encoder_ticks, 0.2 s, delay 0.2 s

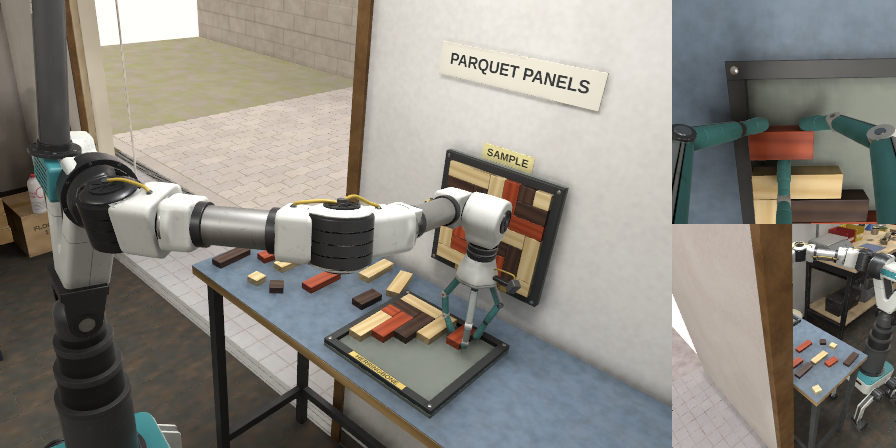R joints 105 54 -110 73 99 -79 -141, 673 -487 27, 0 0 -100, -93 36 0, 43, tips 0 -26 199, 23 12 198, -28 16 200. Torso joints 266. Base. Camera -162 -1114 797, 53 71 -46, 81 -58 5
3248,2658,797,2876,3172,1145,442,43,0,-26,199,23,12,198,-28,16,200,266,0,0,2048

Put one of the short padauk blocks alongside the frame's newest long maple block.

3214,2637,856,2742,3284,1099,316,51,0,-31,199,26,14,198,-31,17,200,266,0,0,2048
